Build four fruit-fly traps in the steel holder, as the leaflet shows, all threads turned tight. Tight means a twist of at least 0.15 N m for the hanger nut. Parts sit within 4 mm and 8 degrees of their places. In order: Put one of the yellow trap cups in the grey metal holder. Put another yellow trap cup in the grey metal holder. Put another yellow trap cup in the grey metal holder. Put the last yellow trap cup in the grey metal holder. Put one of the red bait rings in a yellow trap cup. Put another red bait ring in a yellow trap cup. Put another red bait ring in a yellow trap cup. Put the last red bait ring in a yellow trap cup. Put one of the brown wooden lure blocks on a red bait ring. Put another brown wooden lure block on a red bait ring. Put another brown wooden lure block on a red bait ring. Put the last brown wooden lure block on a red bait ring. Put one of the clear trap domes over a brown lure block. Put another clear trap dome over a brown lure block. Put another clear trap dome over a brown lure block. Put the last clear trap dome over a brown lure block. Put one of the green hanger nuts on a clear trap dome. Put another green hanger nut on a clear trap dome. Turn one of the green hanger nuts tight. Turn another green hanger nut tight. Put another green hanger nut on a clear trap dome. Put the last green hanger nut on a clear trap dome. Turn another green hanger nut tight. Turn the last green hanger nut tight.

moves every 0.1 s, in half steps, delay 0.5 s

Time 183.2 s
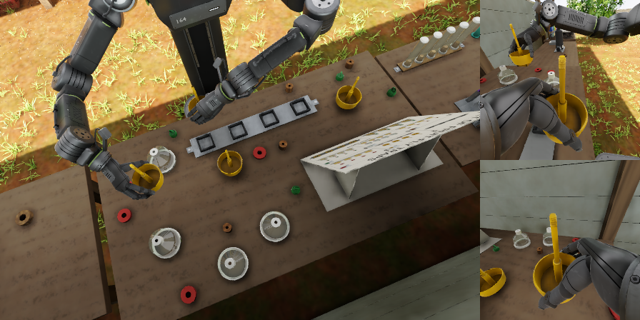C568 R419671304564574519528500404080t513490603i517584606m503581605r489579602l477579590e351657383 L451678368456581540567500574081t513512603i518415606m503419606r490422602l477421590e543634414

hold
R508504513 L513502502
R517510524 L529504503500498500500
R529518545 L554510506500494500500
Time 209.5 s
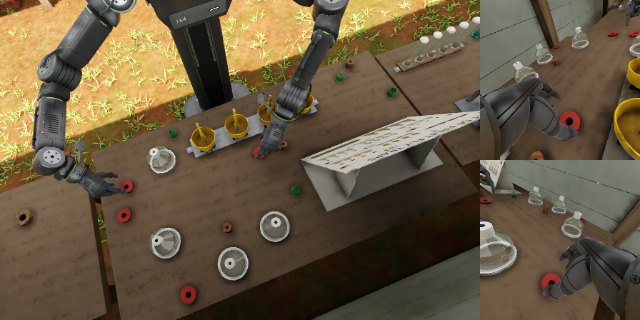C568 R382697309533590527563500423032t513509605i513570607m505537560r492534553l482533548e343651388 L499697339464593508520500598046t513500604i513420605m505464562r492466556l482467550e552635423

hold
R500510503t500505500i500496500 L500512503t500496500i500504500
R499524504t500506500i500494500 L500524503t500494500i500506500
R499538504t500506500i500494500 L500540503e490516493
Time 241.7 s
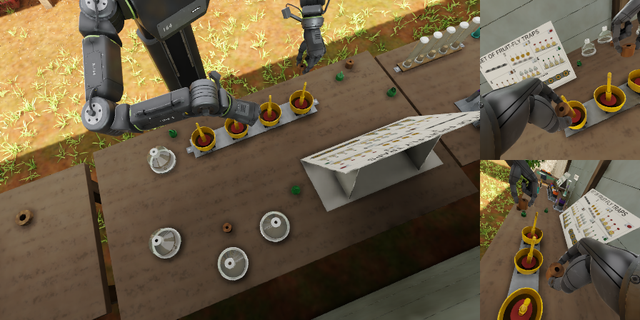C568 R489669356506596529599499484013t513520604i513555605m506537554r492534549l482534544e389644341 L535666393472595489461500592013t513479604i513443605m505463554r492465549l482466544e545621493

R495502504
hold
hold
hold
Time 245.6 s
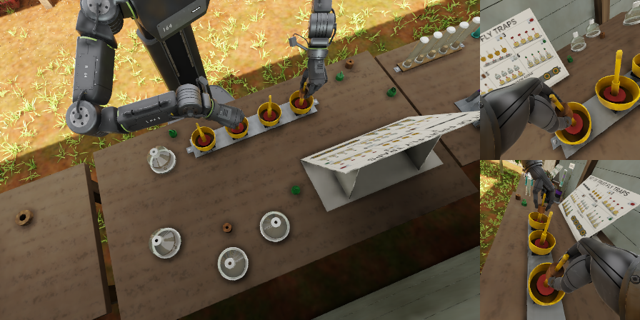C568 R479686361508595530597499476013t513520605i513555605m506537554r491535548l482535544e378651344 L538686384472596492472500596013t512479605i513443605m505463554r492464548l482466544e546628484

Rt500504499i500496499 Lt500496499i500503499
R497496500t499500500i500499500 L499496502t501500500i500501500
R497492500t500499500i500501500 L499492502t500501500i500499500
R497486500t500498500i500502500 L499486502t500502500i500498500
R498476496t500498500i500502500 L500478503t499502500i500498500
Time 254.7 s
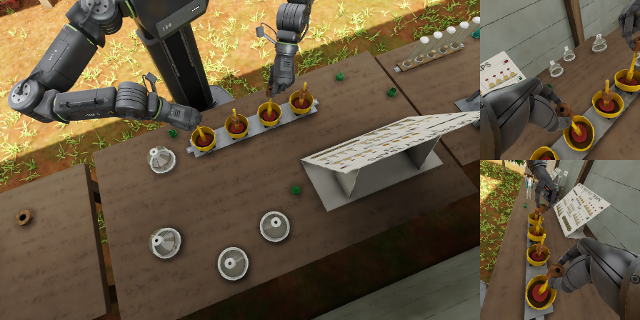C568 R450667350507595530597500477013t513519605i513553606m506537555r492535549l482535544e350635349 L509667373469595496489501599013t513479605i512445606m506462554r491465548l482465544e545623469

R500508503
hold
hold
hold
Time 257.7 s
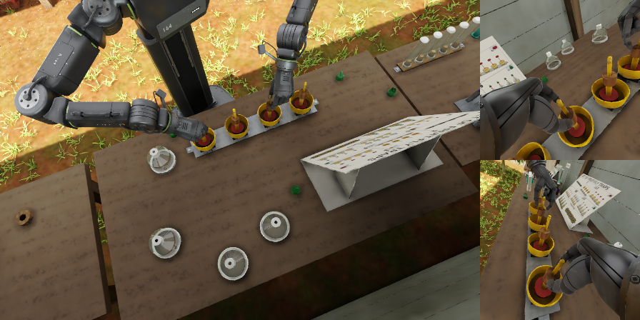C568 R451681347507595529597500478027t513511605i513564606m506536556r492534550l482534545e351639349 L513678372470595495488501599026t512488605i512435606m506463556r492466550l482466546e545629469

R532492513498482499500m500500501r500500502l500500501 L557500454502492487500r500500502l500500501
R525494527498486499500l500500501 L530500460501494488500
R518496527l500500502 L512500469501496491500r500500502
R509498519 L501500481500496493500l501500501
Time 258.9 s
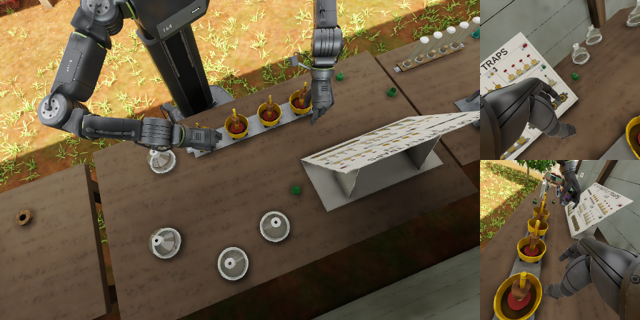C568 R460679340501595531600500497035t513507605i513571605m505537562r492534555l482533550e364644345 L538675356484599497481500598034t512493605i512429605m506464562r492466556l482467550e541625456

B515504464
B520505453
B524506444
B526506436
B529506430
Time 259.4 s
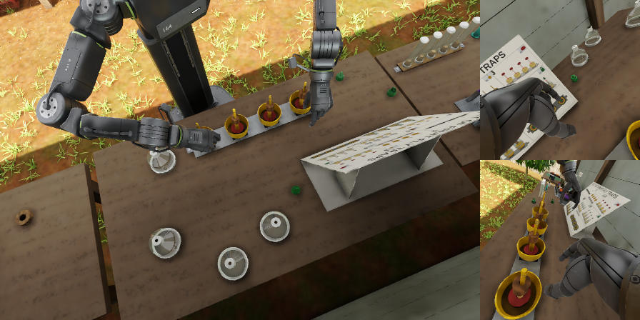C568 R457679337502595530600500493035t513507605i513571605m505537562r492534555l482533550e362644345 L535674351484599497485500599034t512493605i512429605m506464562r492466556l482467550e542625450

B531507426
R499500502 B531507425
B531506425
B530506428
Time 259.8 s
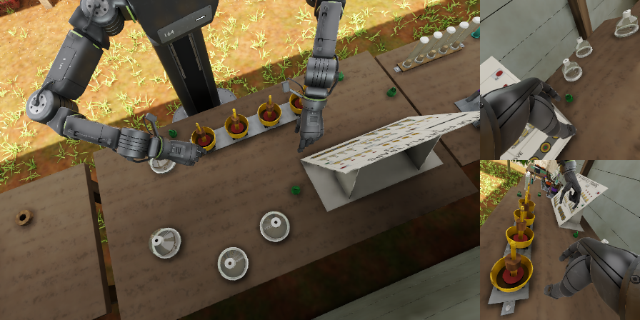C568 R444680326507595530597500477035t513507605i513571605m505537562r492534555l482533550e351644350 L523675326483599500501500600034t512493605i512429605m506464562r492466556l482467550e547625423

B528506433
B525506439
B522505447
B517505458
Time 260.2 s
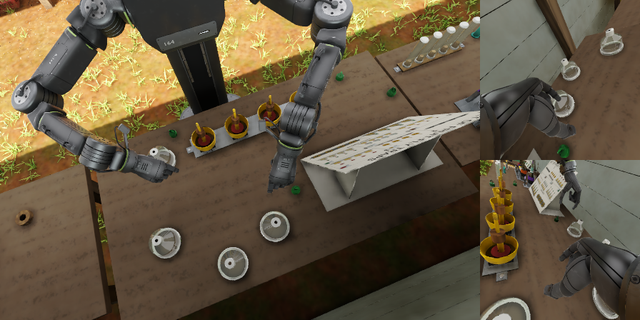C568 R420680313515595527588500453035t513507605i513571605m505537562r492534555l482533550e338644359 L497675293484599504527500596034t512493605i512429605m506464562r492466556l482467550e545625385

B512504469
B508502481
hold
hold
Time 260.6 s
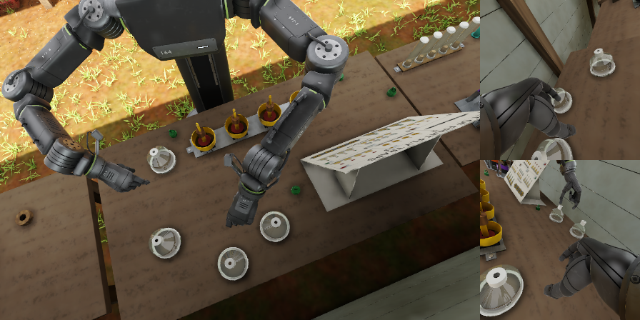C568 R403680309519595524579500439035t513507605i513571605m505537562r492534555l482533550e329644369 L476675277485599507542500591034t512493605i512429605m506464562r492466556l482467550e537625356

hold
hold
hold
hold
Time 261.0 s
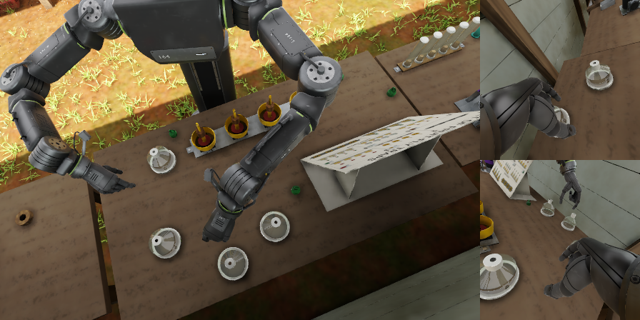C568 R397680308520595523575500434035t513507605i513571605m505537562r492534555l482533550e326644372 L467675271486599508548500588034t512493605i512429605m506464562r492466556l482467550e533625346

Li501499501m500500502
Lt500505500i502494501m499499512
Lt500511500i504489501m498489529
Lt500515499i505488499m499464539
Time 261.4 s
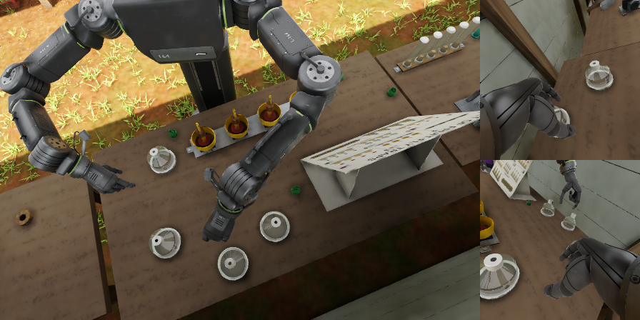C568 R397680308520595523575500434035t513507605i513571605m505537562r492534555l482533550e326644372 L468675271486599508548500588034t512493605i512429605m506464562r492466556l482467550e533625346

Lt500513498i506489498m500454530
Li504494498m502458513
Lm501476502
hold
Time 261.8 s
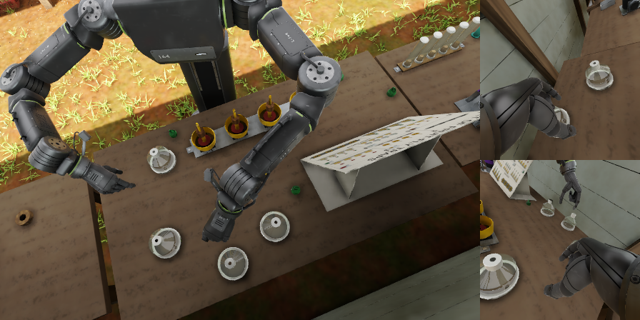C568 R397680308520595523575500434035t513507605i513571605m505537562r492534555l482533550e326644372 L468675271486599508548500588048t512501605i515419606m504460583r492466556l482467550e533625346

hold
Lm500499500
Rt500499500i500502501m500500502
Rt500495500i502507501m499502513
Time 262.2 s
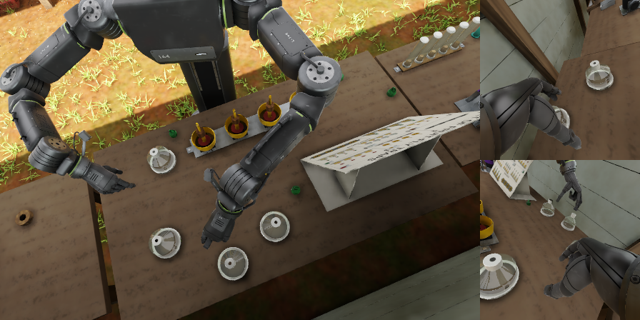C568 R397680308520595523575500434035t513507605i513571605m505537562r492534555l482533550e326644372 L468675271486599508548500588081t512510603i520414605m505412605r492466556l482467550e533625346

Rt500489500i505513500m499512531
Rt500485499i505514499m499538539
Rt500488498i505511498m501549528
Rm501540512
Rt500497499m501522501
hold
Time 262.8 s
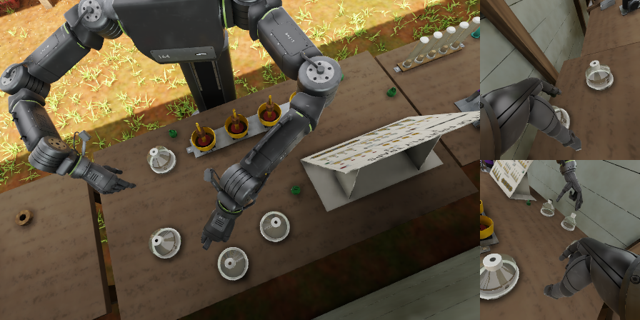C568 R397680308520595523575500434044t513502605i515579606m504538577r492534555l482533550e326644372 L468675271486599508548500588081t512511603i520415605m505411605r492466556l482467550e533625346

hold
R510498514500498500500t500507501i501495501m500498500 L504502491498496499500t500493502i500501500m500502500
R521496529500494500500t500513501i500490501m500492500 L512504476498492496500t500487502i500506500m500508500
R535496554500492500500t500516501i500486501m500488500 L522506454498486496500t500484501i500509500m500512500
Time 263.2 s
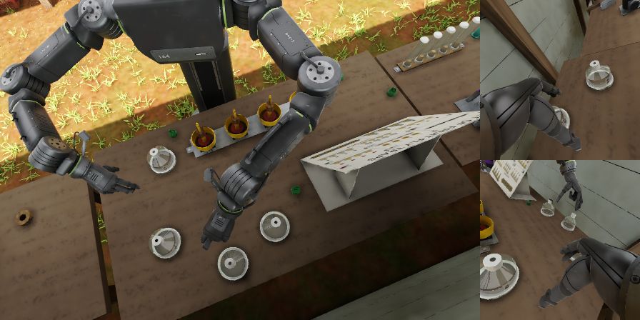C568 R397680308520595523575500434081t513490603i519589604m505585606r492534555l482533550e326644372 L468675271486599508548500588081t512511603i520415605m505411605r492466556l482467550e533625346

R549496576500490500500t500508500i500488500m500488500 L532506437497484493500m500512500
R557492589500490500500t500506500i500496500m500489500 L540504423497482493500t500497499i500507499m500511500
R558486592500490500500i500496500m500495500 L543502421496482492500t500497500i500501500m500504500r500500499l500500499
R552484583501492498500t500504500i500499500m500499500 L539502430496484492500t500499500i500499500r500501500l501500500
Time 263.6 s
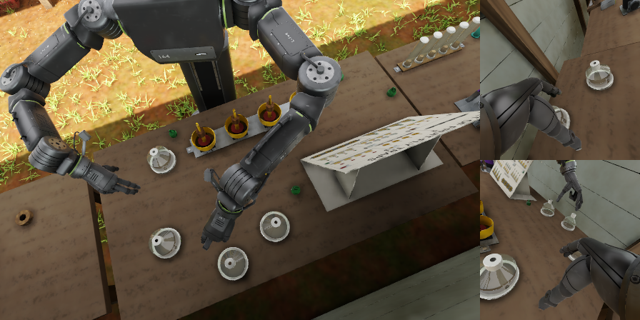C568 R398679309520595523576500435081t513493604i520586605m505588605r492534555l482533550e326644372 L468675270486599507547500588081t512508604i520416606m505412605r492466556l482467550e532626345

R543486571501494498500t500508500i500496500m500499500r500500499l500500499 L535504444496486495500t500498500i500499500m501500500r500501500
R530496551t500500501i500499500r500500501l501500500 L525510461498490496500t500494500i500503500m500503500r500500499l500500499
R519506533t500498500 L515514479t500492500i500505500m500505500r500500498l500500498
R510508517m500499500r500500501 L507512493t500501500i500500499m500501500r500499500l500500501
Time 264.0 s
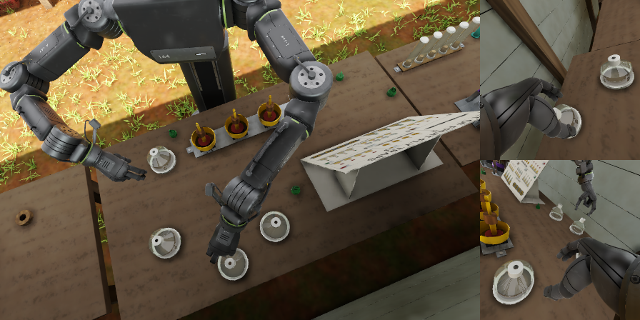C568 R406679320518595524579500439056t513505604i520574605m505574605r492534555l482533550e325643375 L473676259489599505538500592056t512495604i520426606m505426605r492466556l482467550e525627342

R504506508 L503506500i500501500l500500501
hold
hold
hold
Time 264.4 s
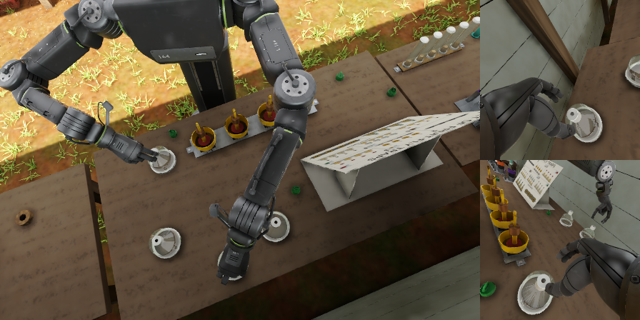C568 R413678332518595525581500441051t512508605i520571605m505572605r492533556l483533550e324644376 L479677249491600504531499595048t512489605i520428606m505429605r492467554l482467549e517628339

R498512503t500503500i500498500m500497500 L496512502498500499500t500497500i500502500m500503500
R495526504502500501500t500506500i500496500m500495500 L493526503t500495500i500504500m500505500
R494540505i500495500m500495500 L490540503m500505500
R494546505t500505500i500495500m500495500 L490546503t500495500i500504500m500505500
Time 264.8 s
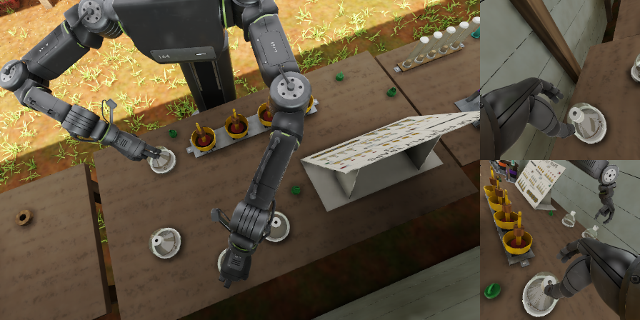C568 R413678333518595525581500442052t512507604i520571605m505572605r492534556l483533550e324644376 L479678248491600503531500595052t512493605i520428606m505428605r492466555l482467550e517629339

R495544504t500504500i500495500m500495500 L492544504t500496500i500505500m500505500
R497536505t500504500i500495500m500495500 L495536504500502500500t500496500i500505500m500505500
R499524504t500504500i500495500m500495500 L499524504t500496500i500506500m500505500
R500514503t500504500i500494500m500495500 L500514503t500496500i500506500m500505500
Rt500504500i500494500m500495500 Lt500496500i500506500m500505500
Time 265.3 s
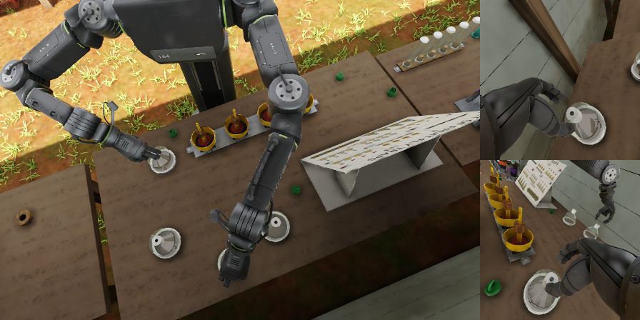C568 R412684333518595526581500442042t513512604i520566605m505567605r492534556l483533550e324645377 L477684248492600503531500595042t512488605i520432606m505433605r492466555l482467550e515632339

Rt500504500i500494500m500495500 Lt500496500i500506500m500505500
Rt500504500i500494500m500495500 Lt500496500i500506500m500505500
Rt500504500i500494500m500495500 Lt500495500i500507500m500505500
Rt500501500i500498500m500499500 Lt500499500i500502500m500501500
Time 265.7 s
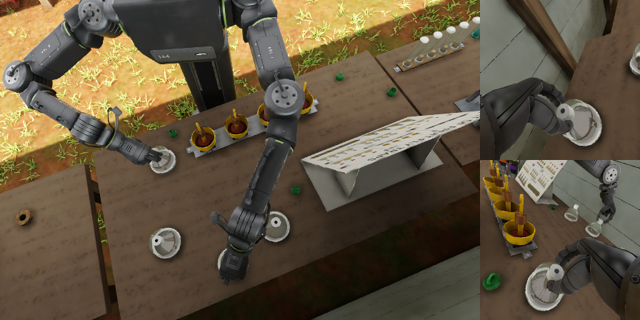C568 R412689333518595526581500442031t513517604i520560606m505560605r492534556l483533550e324647378 L477689248492600503532500595031t513483605i520439606m505440605r492466555l482467550e514635339

Rt500506499i500497499m500498499r500500499l500500499 Lt500494499i500503499m500502499
Rt501511497i499496498m500497498r500500497l500500498 Lt501489497i499504498m500504498r500500497l501500498
hold
R500494503t501511498i499494499m500495499l500500498 L501490506t501489497i499506498m500505498e502490501
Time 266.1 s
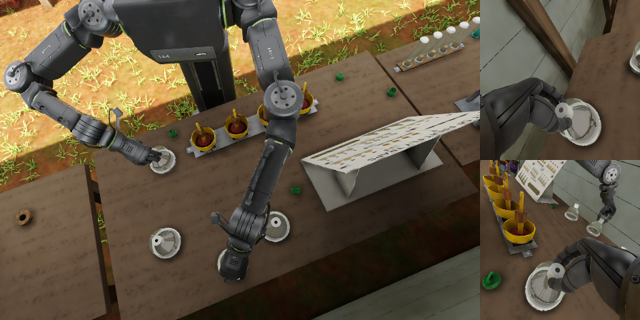C568 R412689333518595526581500442023t513519605i520554606m505555606r492534556l483533550e324647378 L477690248492600503532500595023t513481605i520445606m505445606r492466555l482467550e513635339

R500484503t501509498m500494498r500500498l500500498 L501476508r500500498l501500498e509482501
R502468504r500500498 L503458520498504499500t501490498r500500498e530472506
R503450502i499494498r500500498l500500498 L505444538498508499500t501491499r500500498l500500498e552466512
R508430503500498500500 L507438566500516500500t501493499i500505499m500504499r500500498l500500498e581464527
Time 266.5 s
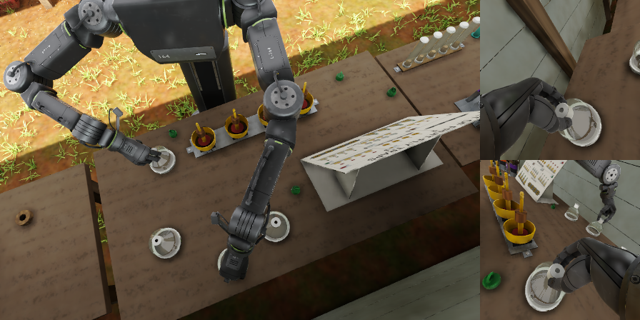C568 R412690333518595526581500442021t513521604i520554605m505555605r492533554l482533548e324647378 L477690248492600503532500595021t513479604i520446606m505445605r492466553l482467549e513635339

R514412505500494500500t500510498r500500498l500501498e506474475 L509442595502524501500t501491498e601464541
R520400507500492500500 L512446616502530501500t501490498i499505499m500505499r500499498l500499498
R523394509500490500500 L511448627502534501500t501489497i499506498
R523394509500490500500m500496499r500501498l500501498 L509448631502536501500
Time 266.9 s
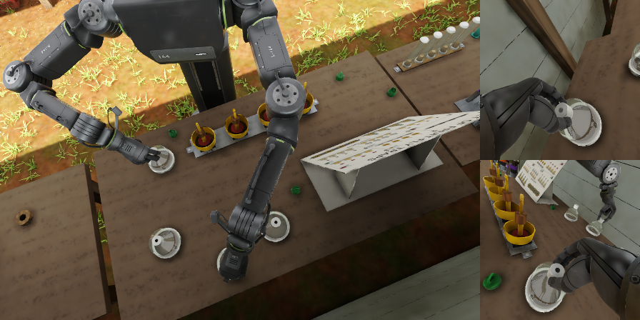C568 R412686333518595525581500442021t513520604i520553606m505554605r492533552l482533547e324646378 L477686250492600502533500594021t513479604i520446605m505445605r492466551l483467547e519631340

R522400511500490500500 L507446629502538501500m499505498r500499499l500499499
R518408510500492500500 L504448623502538501500t501489498e566480559
R515418510500494500500e519468467 L502450612502536501500
R511430508r499501499e514460473 L501456596502532501500i499505499r499499499
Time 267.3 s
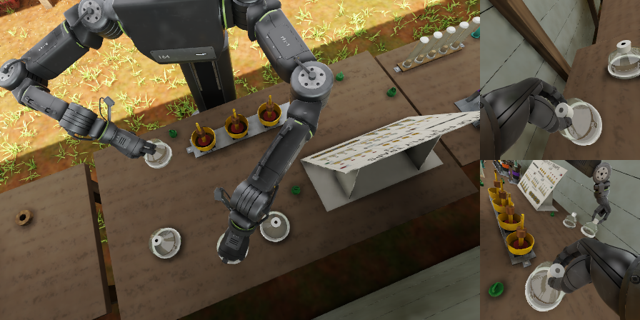C568 R414672334517595526583500444021t513520604i520553606m505554605r492533550l482534545e325641373 L478676265493600503545500589021t513480605i520446606m506445606r492466549l482466545e536625348

R509442509500496500500e508460481 L498460579503526500500
R507456507e508466486 L499468560503522500500
R505468506e503474492 L497474542500516500500
R502480504 L499484526500510500500
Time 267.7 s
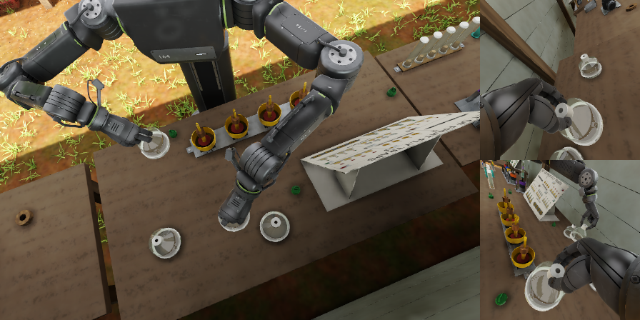C568 R417654335516595527586500449021t513520604i520553606m505554605r492534548l482535543e328637367 L480667288494600504565501576021t513480605i521447605m505446606r492465548l482465543e549622358

L499490516t501492499i499505499m500504499
Lr500500501
Lt501492498l500500501
Lm500504498r500501501
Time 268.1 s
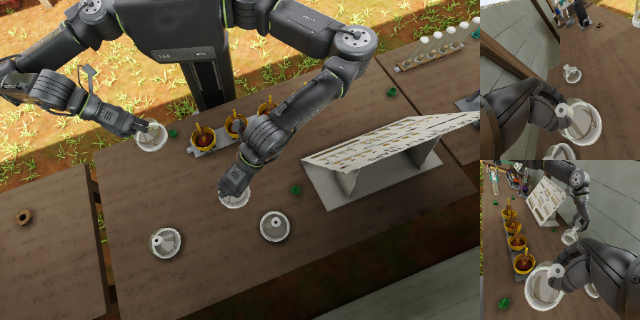C568 R419646336515595527587500450021t513520604i520553606m505554605r491535547l482535543e329630365 L480662298494600505573500568021t513479605i520446606m505446606r491464547l482465543e554620363

hold
hold
hold
hold
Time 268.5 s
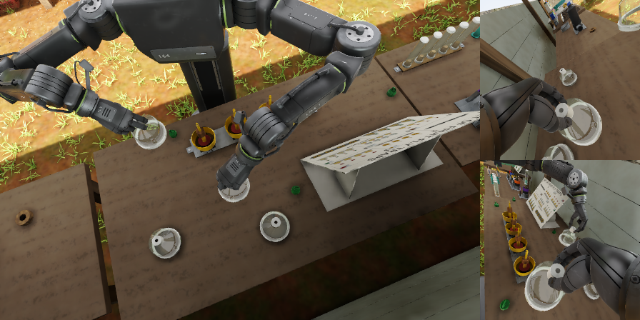C568 R419644336515595527587500450021t513520604i520553606m505554605r491535547l482535543e329629365 L480660300495600506575500566021t513480605i520447606m505446606r491464548l482465544e554619364

L499498502
hold
hold
B499500504
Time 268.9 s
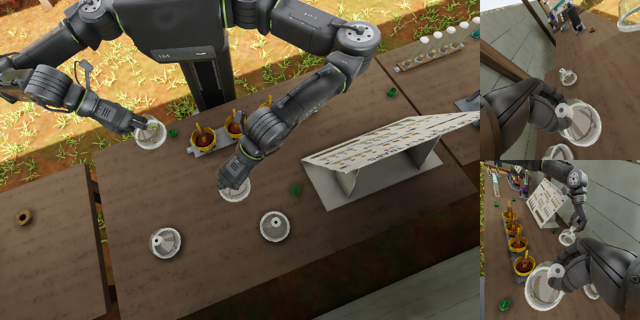C568 R419644336515595527587500450021t513520604i520553606m505554605r491535547l482535543e329629365 L480660300495600506576500566021t513480605i520447606m505446605r491465549l482465544e554619364

B497500516
B494499533
Rt502510498r500501500 B491498549
L501498506 B489498559
R502498504 B489498564
B489498564
B489499559
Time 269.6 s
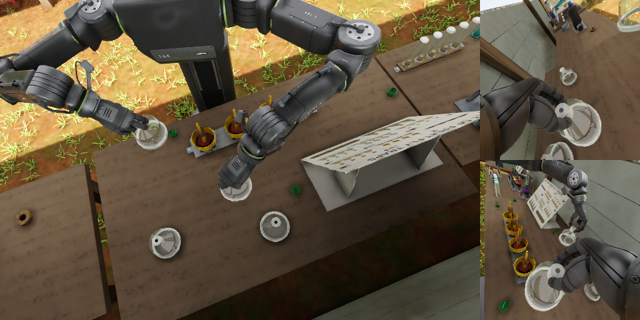C568 R423644336514595528589500455021t513520604i520553606m505554605r491535547l482535543e332629360 L485660303494600506572500569021t513480605i520447606m505446605r491465549l482465544e557619371

B491499548
B494499534
B497499517
hold
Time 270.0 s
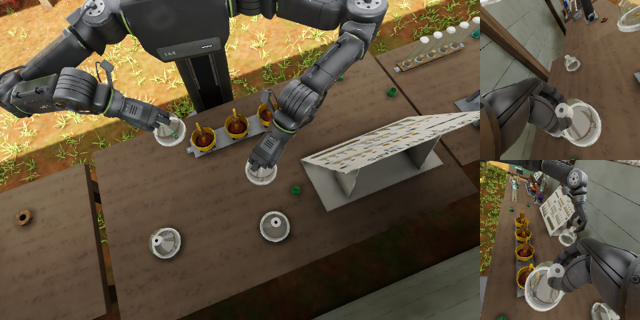C568 R440644339508595530596500472021t514520604i520553606m505554605r491536547l482535543e346629345 L508660319493600504558501582021t513480605i520447606m505446605r491465549l482465544e565619398

hold
Lt502491498m500503499
hold
hold
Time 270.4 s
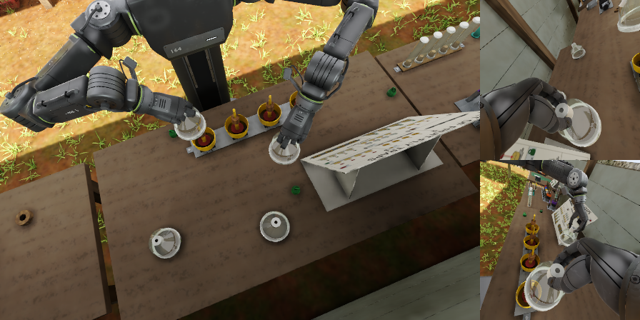C568 R450644343505595530598500483021t514520604i520553606m505554605r491536547l482535543e355629338 L519660330493600503549501587021t513480605i520447606m505446605r491465549l482465544e567619415

Rt500511498i500495499
hold
hold
hold
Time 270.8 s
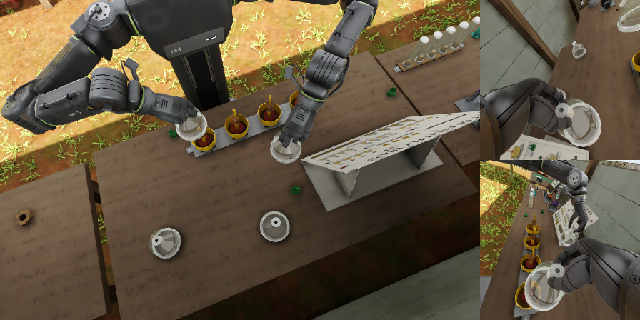C568 R449644342505595531598500483021t514520604i520553606m505554605r491536547l482535543e355629338 L518660329493600504549500587021t513480605i520447606m505446605r491465549l482465544e567619415

R499500504 L495492514500504500500
R499500509 L492484526500508500500
R500502514500498500500 L484474547500516500500
R501502520 L478466570500522500500
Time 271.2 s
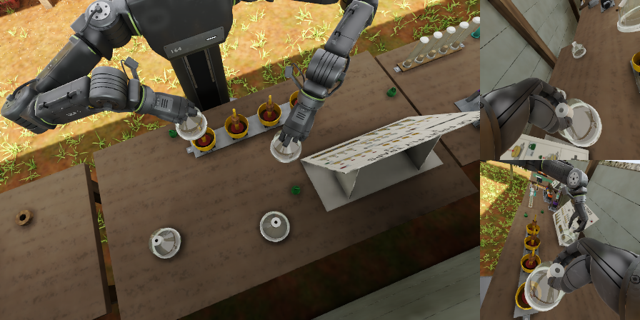C568 R450644342505595530598500483021t513521605i521553606m505554606r491536547l482535543e355629338 L518660330493600503549500587021t513480605i520446606m505446605r491465549l482465544e567619415

R500502524 L473458591500530500500
R500502527500498500500 L471452607500536500500t501490498i499506498m500504499
R499502526 L470450616500540500500t501489498
R500502524 L472452617502540501500r500499499l500500499e510490566
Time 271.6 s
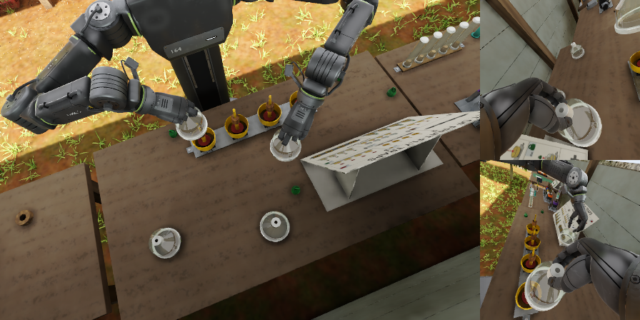C568 R450645343505595530599500483021t513521605i521553606m506555606r491536547l482535543e355630338 L517658333493600504552500585021t513480605i520446606m505446605r491465549l482465544e568619417

R499506519 L474462611503540500500
R500508514500498500500 L475472602503536500500m500505498
R499512509 L479486586503532500500r500500499
R498512506 L483498569502524501500
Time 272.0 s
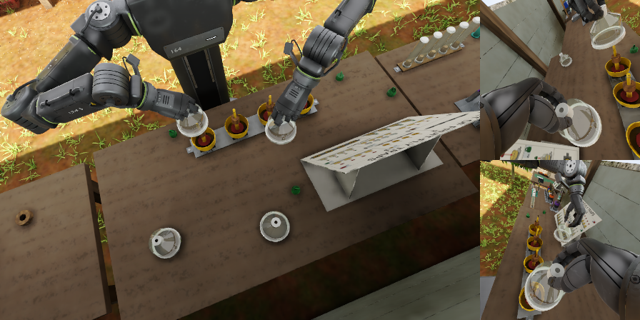C568 R450645347505595531599500484021t513521605i521553606m506555606r491536547l482535543e355630338 L513652347494600504565501576021t513480605i520447606m505446606r491465549l482465544e570618427

R499510504 L490510549502516501500
L494514530502510501500
R499502502 L497512515t500491498m500504499
Lt500492498i499505499m500503499l501500500
